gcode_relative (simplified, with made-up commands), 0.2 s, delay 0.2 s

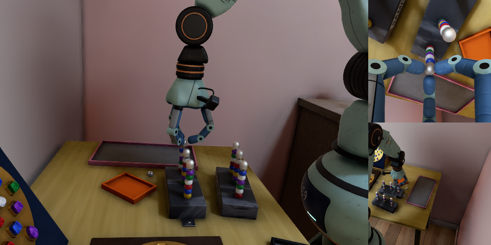R 377 22 927, -1 -1 -100, 99 11 -1, 15, tips 0 -16 133, 14 8 132, -14 8 133. Base. Camera 344 601 1150, 6 -95 -29, -99 -9 9

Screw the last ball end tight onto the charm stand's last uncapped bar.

G91 G1 X0.3 Y0.6 Z-0.1 A0.0 B-0.2 C24.1 S15.3
